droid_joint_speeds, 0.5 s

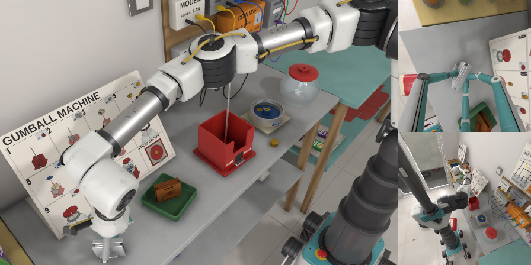R joints 83 34 -91 40 -108 82 -36, 710 -412 55, 1 -30 -96, -70 -68 20, 12, tips 0 -24 199, 5 5 198, -3 5 199. Torso joints 377. Base. Camera 869 36 802, -54 -50 -68, -69 73 0

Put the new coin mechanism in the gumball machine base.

[0.10, 0.17, -0.01, 0.37, 0.02, 0.09, 0.00, 0.92, 0.000, 0.000, 0.000, 0.000, 0.000, 0.000, 0.000, 0.000, 0.000, 0.001, 0.000, 0.000, 0.000]
